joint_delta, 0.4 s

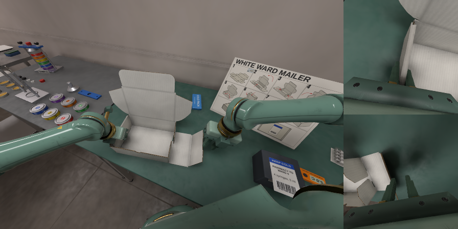R joints 82 73 -94 144 96 -83 124, 312 -230 70, 9 20 -98, -46 -86 -22, 26. L joints 75 41 -89 112 73 -79 73, 493 120 28, 38 -20 -90, -45 -89 0, 9. Torso joints 329. Base. Head -16 48. Camera 143 -23 504, 64 -18 -74, -27 -96 0

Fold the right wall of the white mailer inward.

R420513505483352679428501 L490498498494489512496497 B500500500 E501500
